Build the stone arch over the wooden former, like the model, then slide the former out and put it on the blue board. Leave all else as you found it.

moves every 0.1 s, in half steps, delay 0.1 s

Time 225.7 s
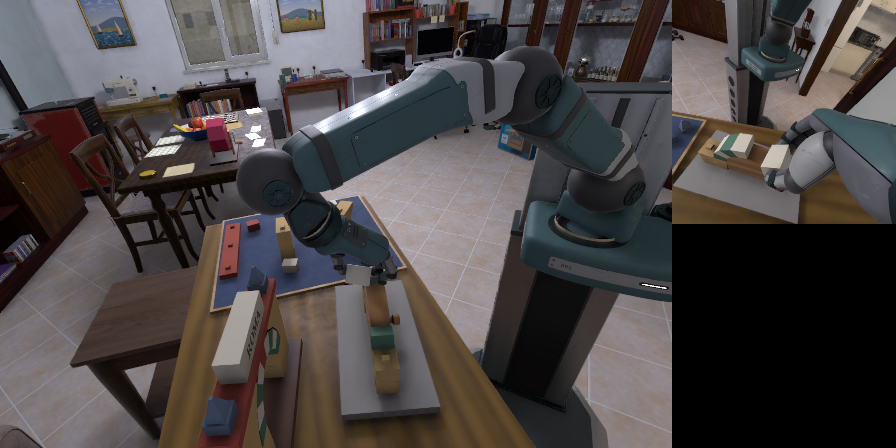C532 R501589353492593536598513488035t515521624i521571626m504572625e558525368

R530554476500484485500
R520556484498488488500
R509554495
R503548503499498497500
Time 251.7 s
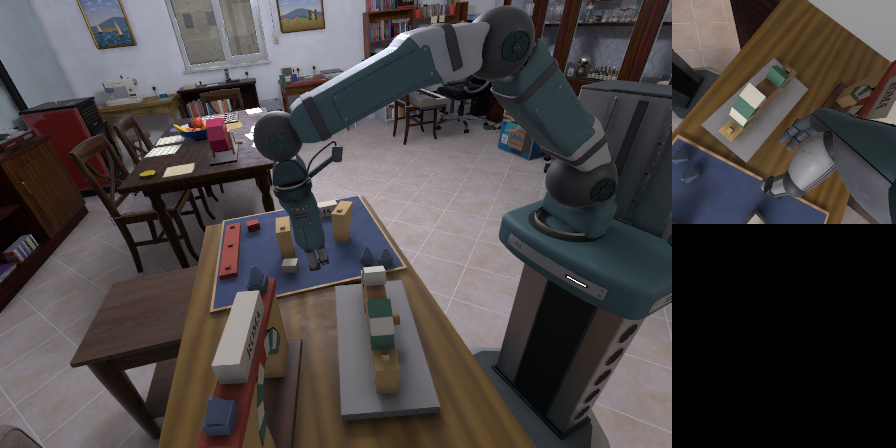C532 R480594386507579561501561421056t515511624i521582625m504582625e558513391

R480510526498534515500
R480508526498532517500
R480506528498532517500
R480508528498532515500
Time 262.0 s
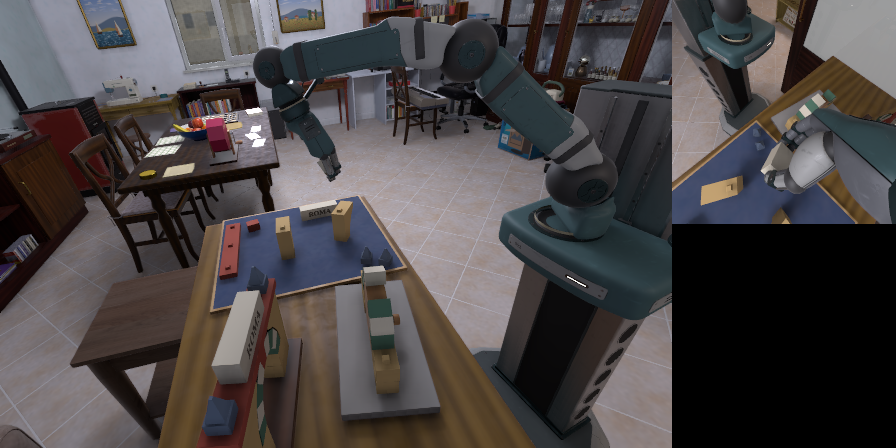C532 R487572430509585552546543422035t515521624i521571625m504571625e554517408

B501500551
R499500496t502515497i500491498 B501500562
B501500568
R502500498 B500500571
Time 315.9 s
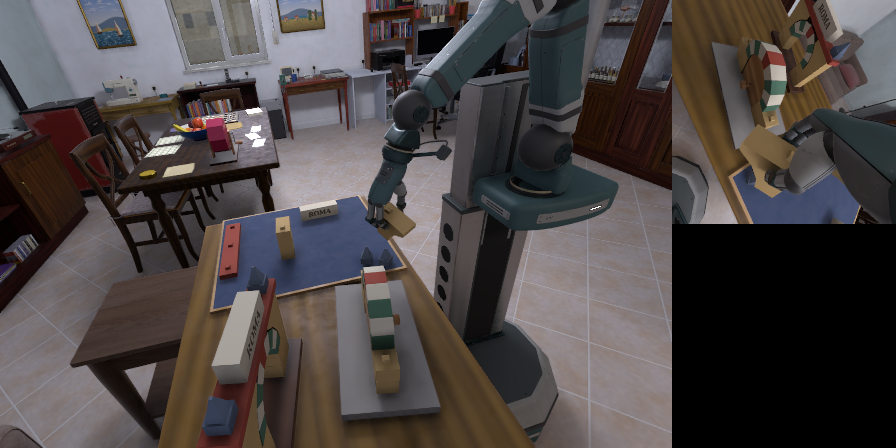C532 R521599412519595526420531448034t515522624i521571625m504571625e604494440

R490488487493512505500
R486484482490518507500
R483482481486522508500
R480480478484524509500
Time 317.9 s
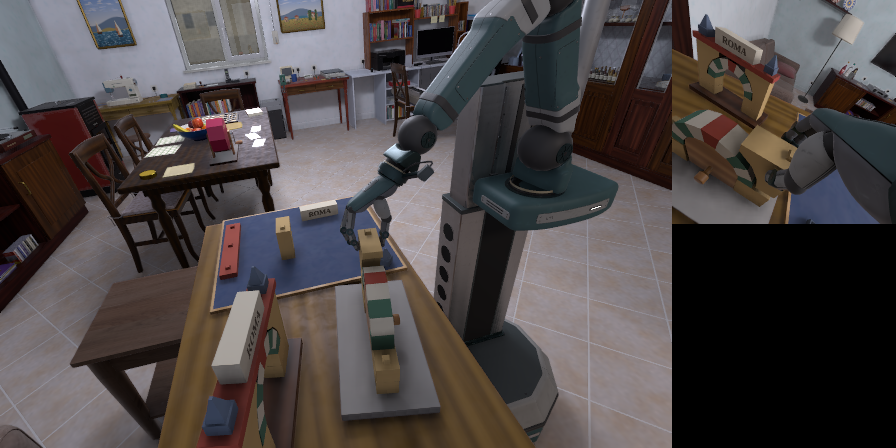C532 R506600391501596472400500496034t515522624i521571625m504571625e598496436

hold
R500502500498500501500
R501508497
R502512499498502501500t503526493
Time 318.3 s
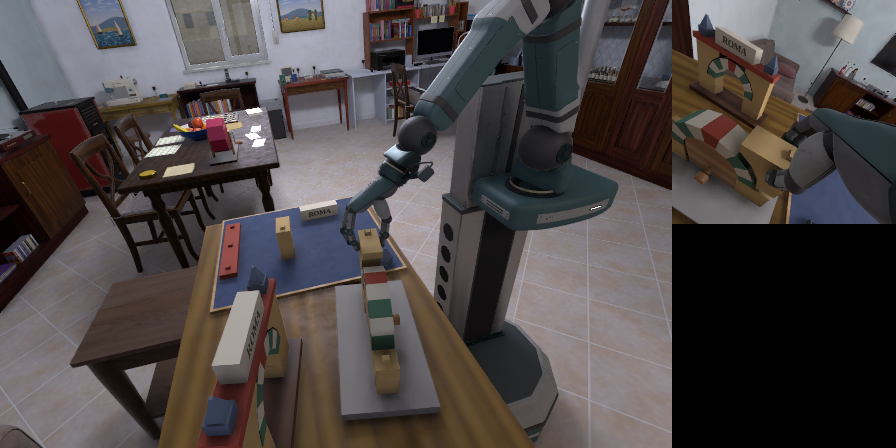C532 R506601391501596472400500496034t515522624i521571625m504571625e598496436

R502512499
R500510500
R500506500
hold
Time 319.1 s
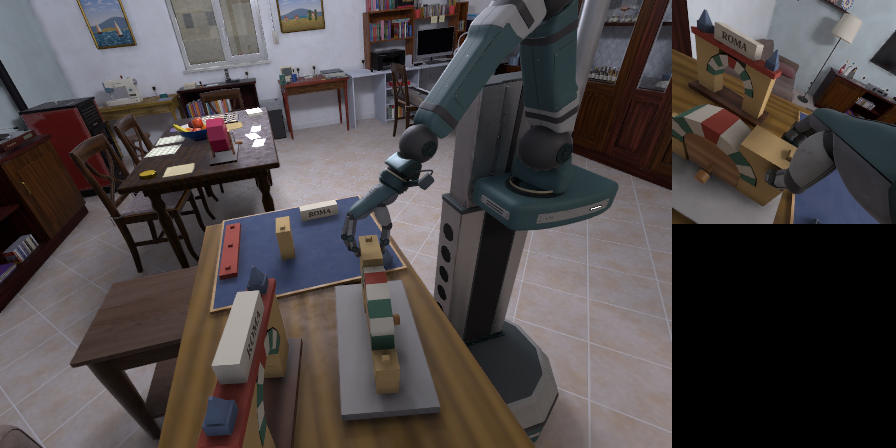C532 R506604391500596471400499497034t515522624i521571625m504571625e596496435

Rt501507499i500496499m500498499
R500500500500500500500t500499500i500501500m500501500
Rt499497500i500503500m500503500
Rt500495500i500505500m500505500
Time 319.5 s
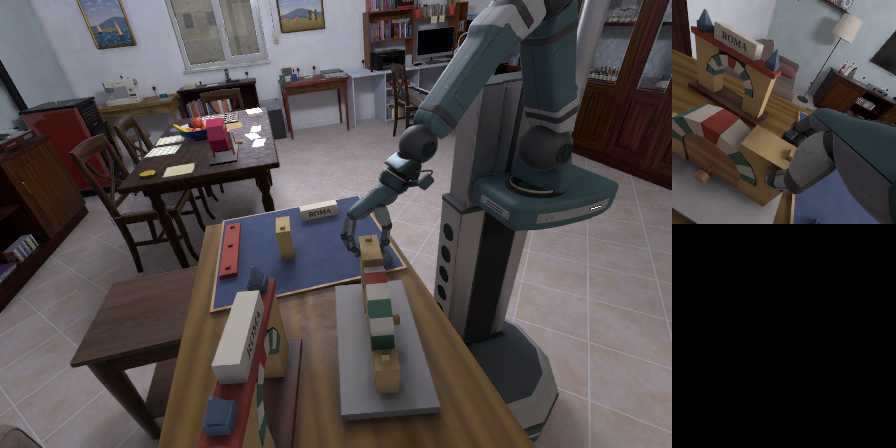C532 R506604391500596471400499497037t515520624i521572626m504573625e596496435

Rt500489500i500511500m500512500
Rt500491500i500509500m500509500
Rt500495500m500505500
Ri500501500
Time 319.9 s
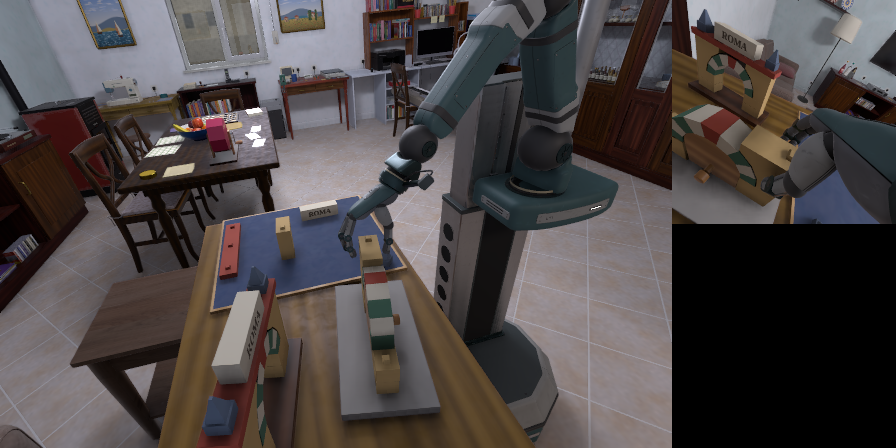C532 R506604391500596471400499497057t515511624i521582626m504583625e596496435

Rt500501500
R502498499
R502484499
R500468500
R497450499
R493440499
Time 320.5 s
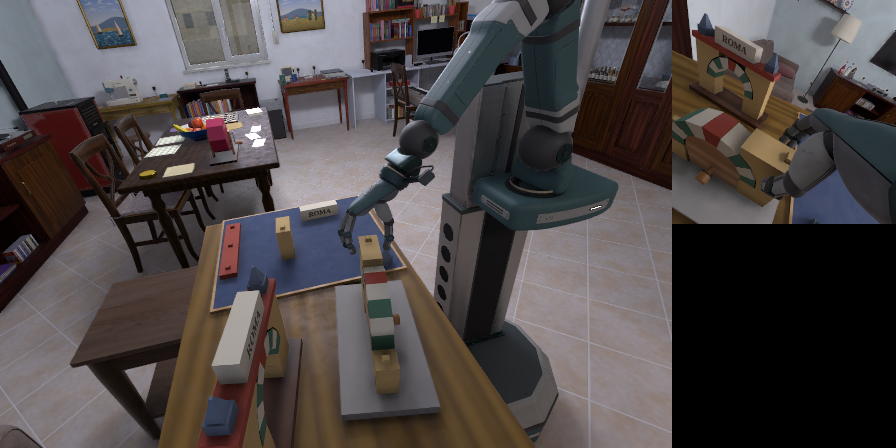C532 R506600391500596471400499497056t515511624i521582626m504583625e599495437

R473436492503496501500
R451444487507494501500
R431472482509492500500
R424504481509492500500
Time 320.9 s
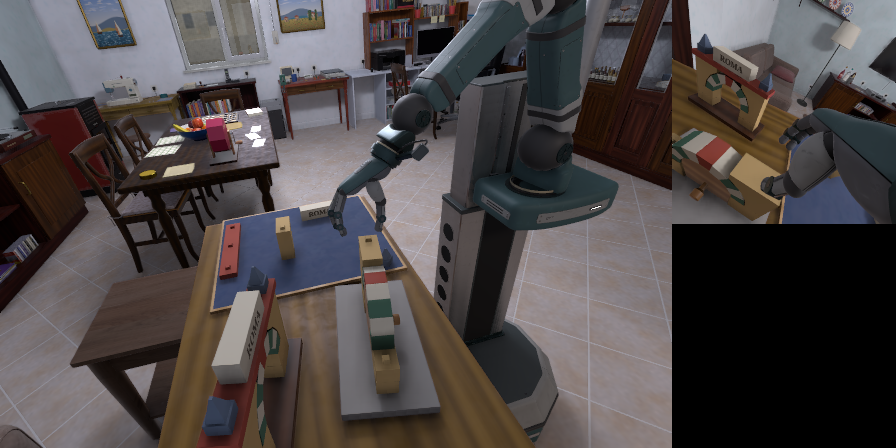C532 R501588389500596473400499494056t515511624i521582626m504583625e600495437

R428520481507494501500
R436522484505494502500
R447520488505496502500
R455520491504496500500
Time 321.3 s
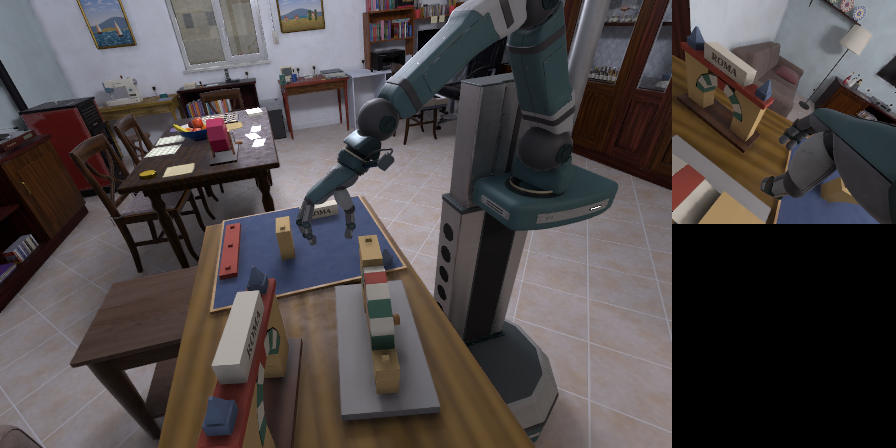C532 R485591385502598479401499489056t515511624i521582626m504583625e586500432

R464516492504496500500
R473510494
R486506497501498502500
R496502500
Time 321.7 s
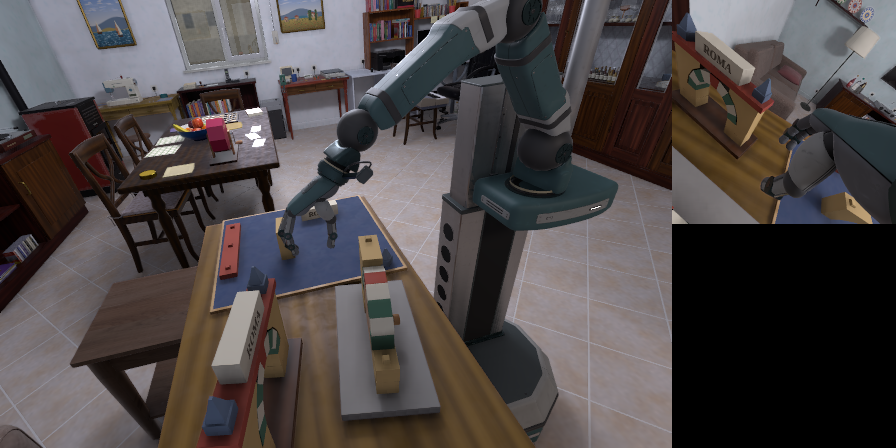C532 R477594383502598482401500486056t515511624i521582626m504583625e578505429

hold
hold
B499500500
B493500500
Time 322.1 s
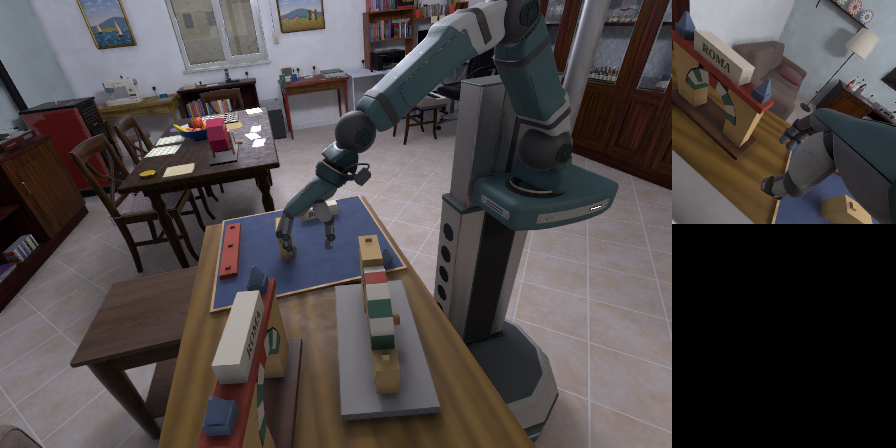C532 R477595383502598483401499486056t515511624i521582626m504583625e578505429

B482500499
B469500498
B458500497
B448500496
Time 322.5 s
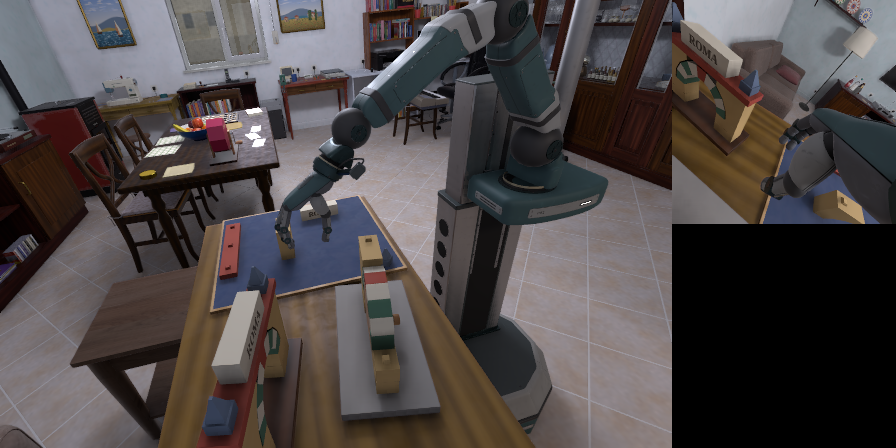C532 R474595393502598483401499486056t515511624i521582626m504583625e576505436

B442500495
B438500495
B437501495
B439501495
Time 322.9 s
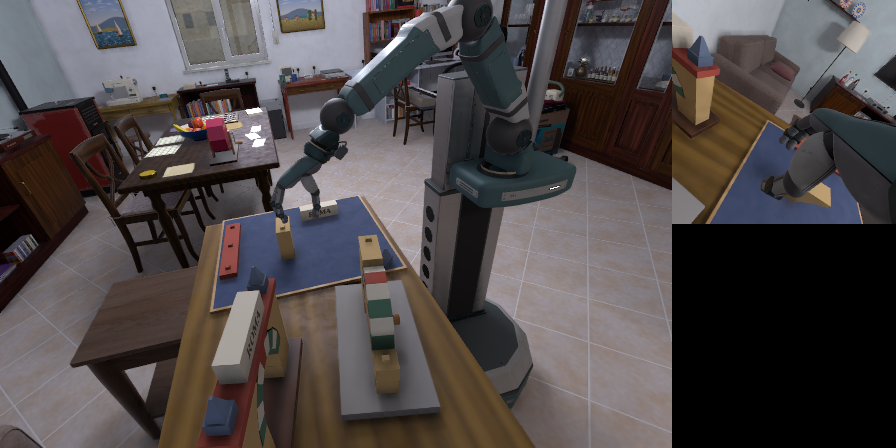C532 R466594424502598482401499488056t515511624i521582626m504583625e568505467

B443500498
B451500499
B461500498
B473500498
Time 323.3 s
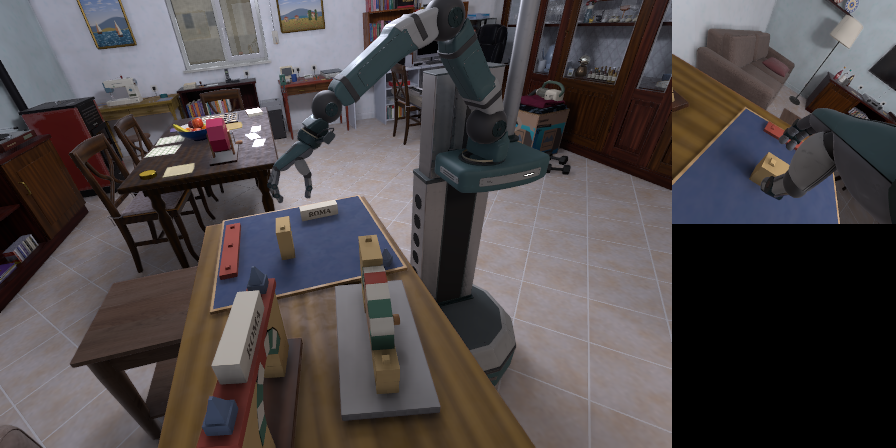C532 R461594446501598482401499488056t515511624i521582626m504583625e563505489

B485500499
hold
hold
hold
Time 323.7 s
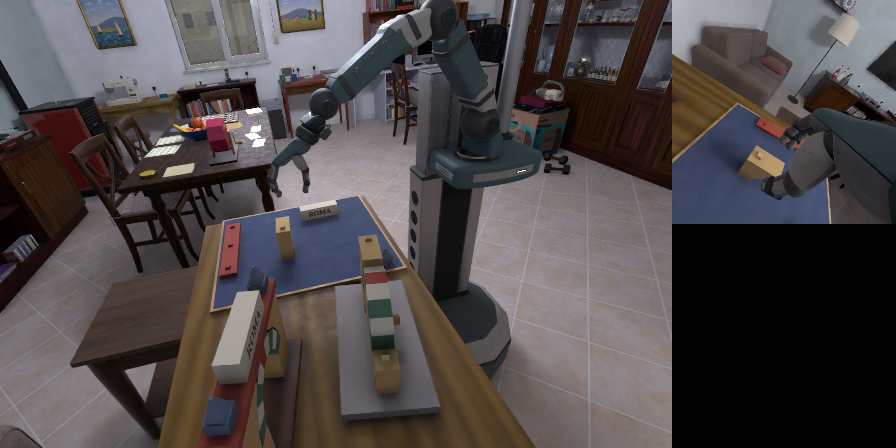C532 R460595450501598482401499489056t515511624i521582626m504583625e562505493

hold
hold
hold
R489512494502498499500
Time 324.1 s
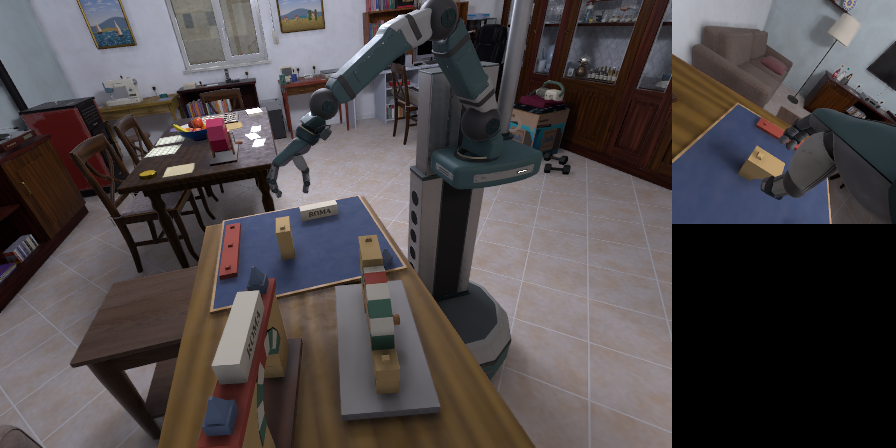C532 R460594450501598483401499489056t515511624i521582626m504583625e562505492

R476526491
R465538487503496501500
R463538486503496501500
R467536487503496501500
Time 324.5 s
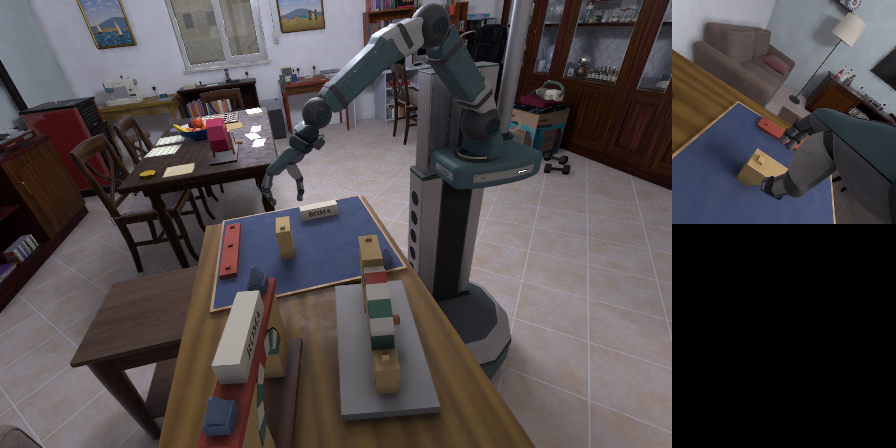C532 R454600448502599484401500486056t515511624i521582626m504583625e557509491

R473536490503496501500
R484532494
R495526498500500500500
R500514500
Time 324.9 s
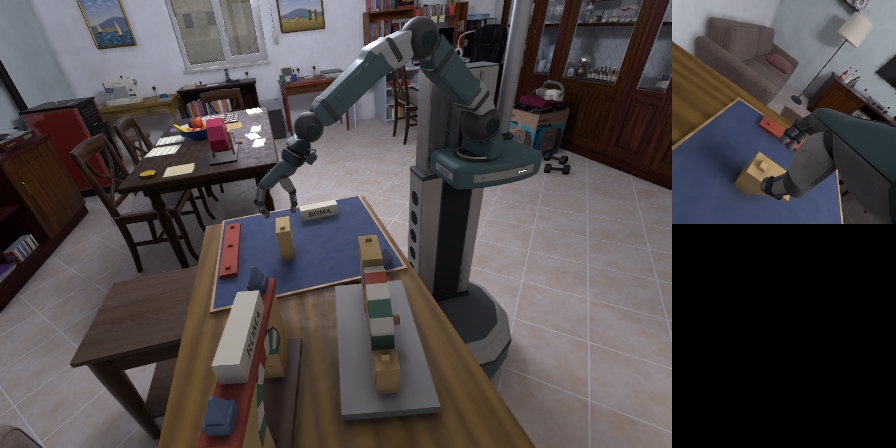C532 R449608446502599486401500484056t515511624i521582626m504583625e550515488

R500506500
hold
hold
R501514502
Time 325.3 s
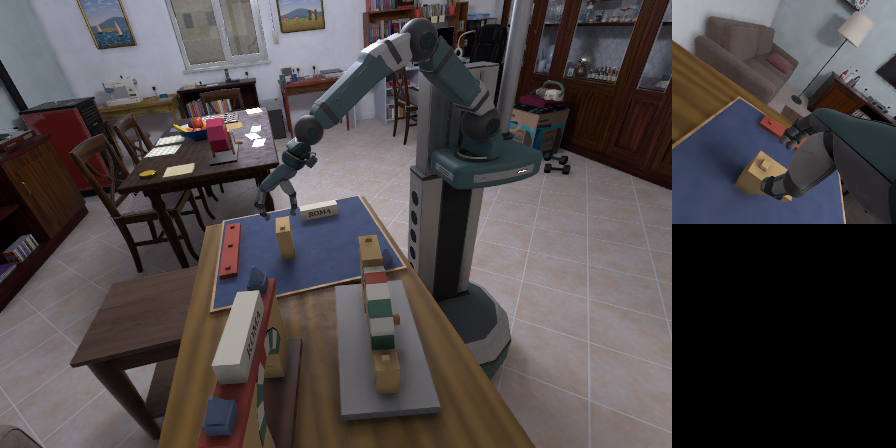C532 R449609446502599486401500484056t515511624i521582626m504583625e549516488

R501532502
R498542501
R498544501
R501542502
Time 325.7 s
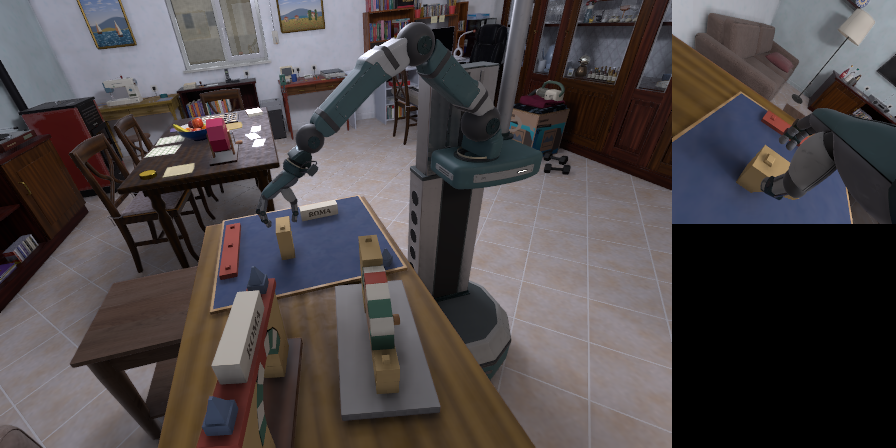C532 R449616446502599486401500484056t515511624i521582626m504583625e547518487

R503536501
R500528500
R500522500
R500512500
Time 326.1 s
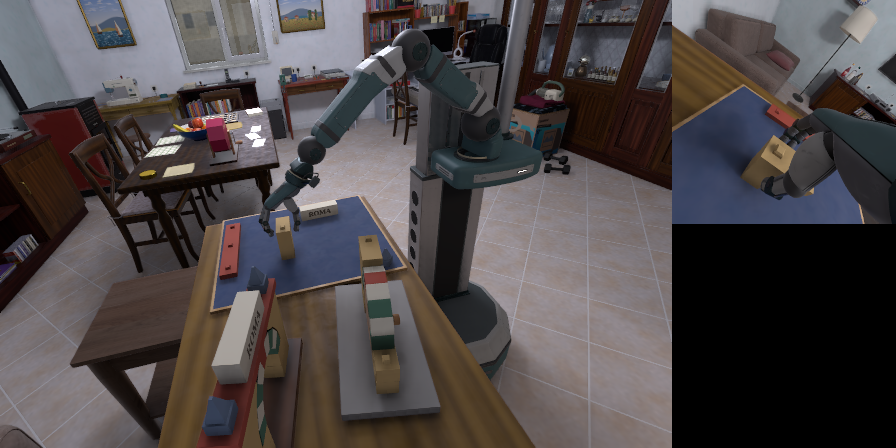C532 R449624446502599486401500484056t515511624i521582626m504583625e544521486

hold
hold
Rt500505500i500495500m500495500
hold
Rt500505500i500495500m500495500
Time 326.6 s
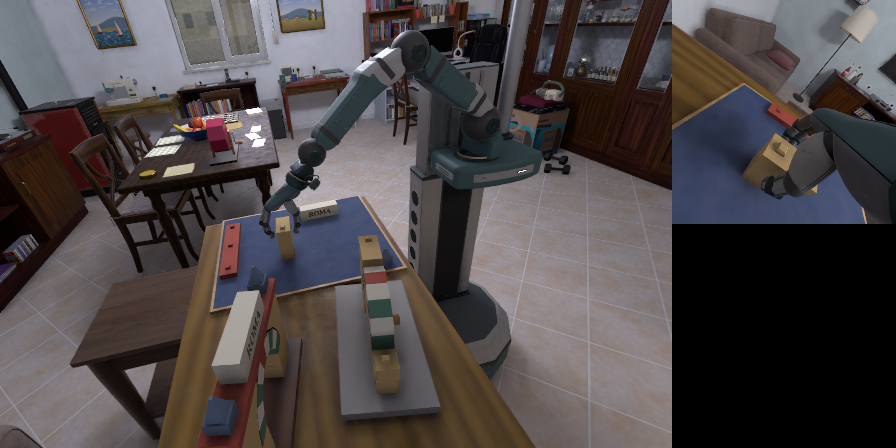C532 R449624446502599486401500484049t515514624i521579626m504579625e544522486

Rt500504500i500495500m500495500
Rt500504500i500494500m500495500
Rt500504500i500494500m500495500
Rt500504500i500494500m500495500
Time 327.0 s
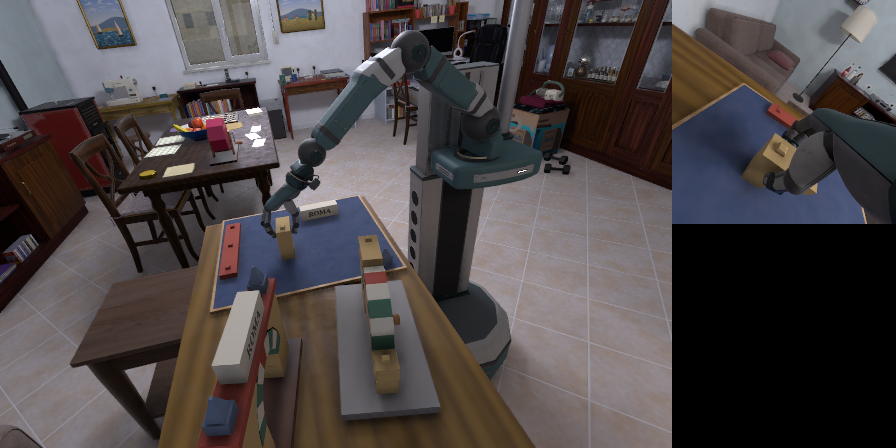C532 R449624446502599486401500484040t515518624i521574626m504574625e544522486

Rt500504500i500499500m500495500
Ri500496499m500499499
Rt501513498i499490498m500497499
Rt502523494i499484495m500493497
Rt502526493i499482495m500492498
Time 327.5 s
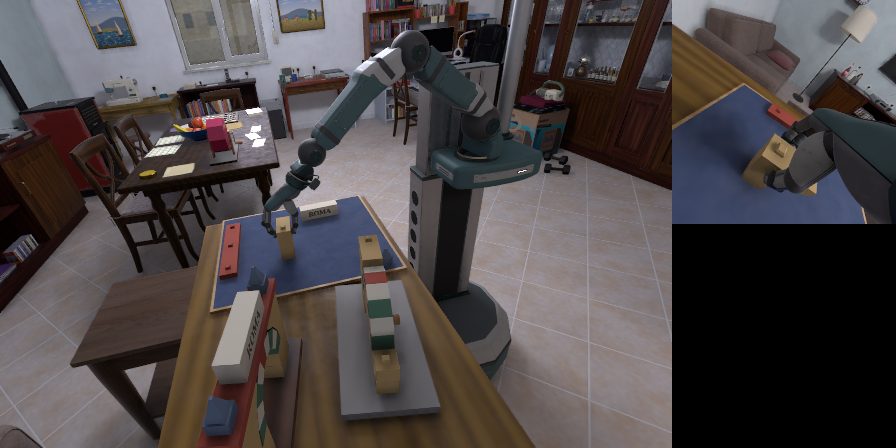C532 R449624446502599486401500484036t515521624i521571626m504572625e544522486

R500498500t502526493i499481495m500490498
R500484500
R501468502m500490497
R502446504
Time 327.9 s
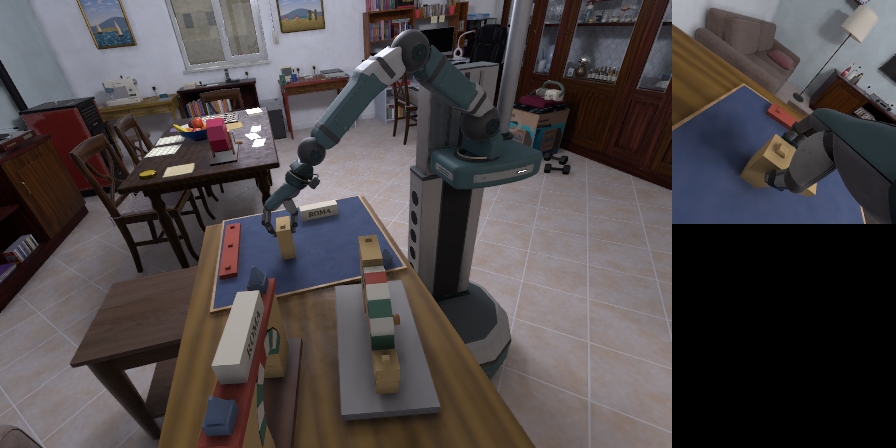C532 R449623446502599486401500484034t515521624i521570625m504571626e544521486

R506428508
R511412515500502500500
R515404522
R519398526500502500500
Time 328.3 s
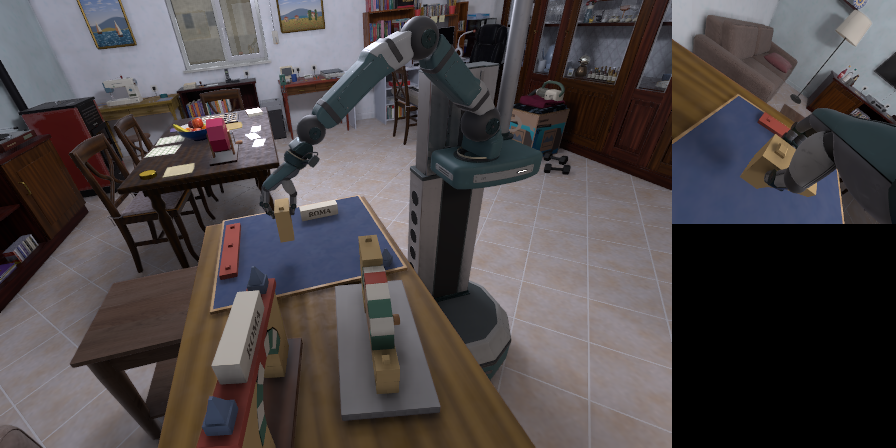C532 R451604449502599486401500485034t515521624i521570625m504570625e553512490

R522396529500504500500
R522394529
R520396528500504500500
R518402525
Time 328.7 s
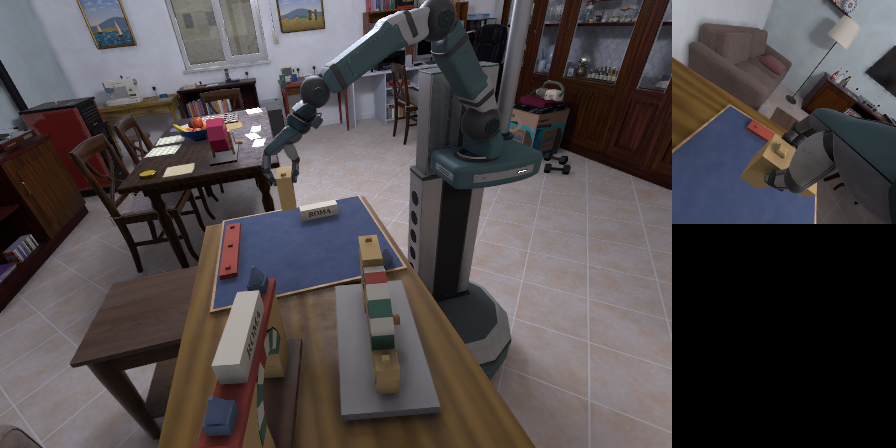C532 R456582455501599486401499488034t515521624i520570625m504570625e564504495

R519408522501502497500
R519416522501502497500
R516426519500502500500
R512436516500502500500
